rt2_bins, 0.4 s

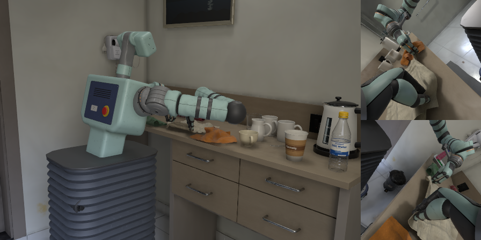R 419 -112 879, 8 -1 -100, 14 99 0, 0, tips 10 35 105, 19 39 104, 4 44 107. L 446 80 872, 4 -3 -100, -14 99 -4, 0, tips 12 -29 105, 15 -40 104, 2 -38 105. Base. Camera -782 -1291 1259, 68 71 -20, 73 -69 2

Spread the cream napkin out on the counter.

0 122 128 122 128 129 128 255 128 128 128 128 128 128 128 128 128 122 128 122 128 130 128 255 128 128 128 128 128 128 128 128 128 128 128 128
